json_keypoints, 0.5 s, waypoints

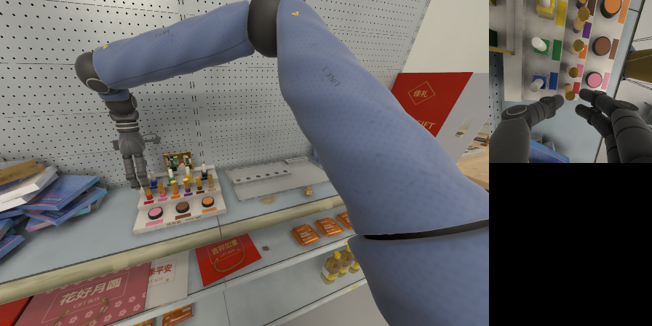R 711 165 120, -13 2 -99, -99 -10 13, 22, tips 0 -23 176, 15 24 178, -15 20 177. Base. Head -18 28. Camera 143 -30 451, 84 -27 -47, -31 -95 0
{"arm": {"points": [726.3, 162.4, 238.8, 731.9, 167.2, 117.1, 690.0, 162.8, 122.4], "thumb": [0.0, -23.0, 176.3], "index": [15.2, 24.1, 178.5], "middle": [-15.2, 19.7, 176.9]}, "base": [0.0, 0.0, 0.000], "head": [-0.316, 0.487]}

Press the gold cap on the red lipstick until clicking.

{"arm": {"points": [703.4, 160.6, 244.4, 710.9, 161.8, 122.7, 667.6, 157.4, 127.9], "thumb": [0.0, -23.2, 176.2], "index": [15.2, 23.4, 177.8], "middle": [-15.2, 22.0, 178.3]}, "base": [-0.1, 0.2, 0.000]}
